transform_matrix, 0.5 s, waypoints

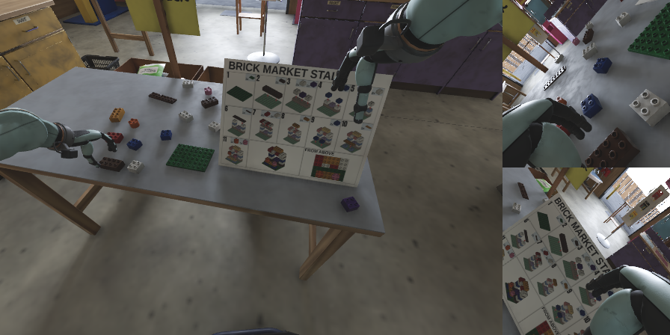R 507 -199 1078, 0 0 -100, 100 0 0, 81, tips 13 -10 103, 18 89 104, 3 90 105. L 641 387 826, 1 0 -100, -95 30 -1, 51, tips 12 -7 104, 18 -71 106, 4 -71 105. Base. Camera 200 -6 1272, 64 -6 -77, -7 -100 2
right matrix: -0.001 1.000 -0.002 0.507 1.000 0.001 -0.001 -0.199 -0.001 -0.002 -1.000 1.078; gripper: 0.081; thumb: 0.013 -0.010 0.103; index: 0.018 0.089 0.104; middle: 0.003 0.090 0.105
left matrix: -0.297 -0.955 0.006 0.641 -0.955 0.297 0.000 0.387 -0.001 -0.006 -1.000 0.826; gripper: 0.051; thumb: 0.012 -0.007 0.104; index: 0.018 -0.071 0.106; middle: 0.004 -0.071 0.105
base: 0.000 0.000 0.000

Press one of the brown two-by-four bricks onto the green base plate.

right matrix: 0.000 1.000 -0.001 0.507 1.000 0.000 0.000 -0.199 0.000 -0.001 -1.000 1.078
left matrix: -0.294 -0.956 0.003 0.641 -0.956 0.294 0.002 0.385 -0.003 -0.002 -1.000 0.814; gripper: 0.047; thumb: 0.012 -0.011 0.104; index: 0.018 -0.070 0.105; middle: 0.004 -0.068 0.105
